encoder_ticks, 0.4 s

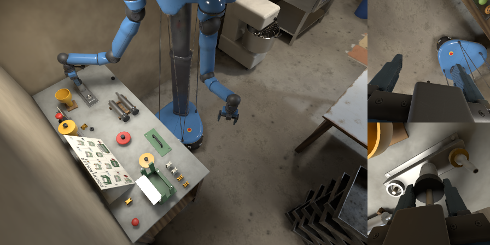R joints 67 28 72 0 -99 -16, 289 -695 147, 0 0 -100, -78 -63 0, 52. L joints 40 2 113 0 -115 -40, 351 441 174, 0 0 -100, 0 -100 0, 94. Torso joints 833. Base. Camera 1135 342 1380, -50 -12 -86, -26 97 1
2805,2367,2863,2048,917,1870,52,2500,2070,3337,2048,737,1596,94,833,0,0,2048

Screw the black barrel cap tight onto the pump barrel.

2806,2369,2860,2047,915,2448,43,2501,2070,3338,2048,737,1596,94,833,0,0,2048
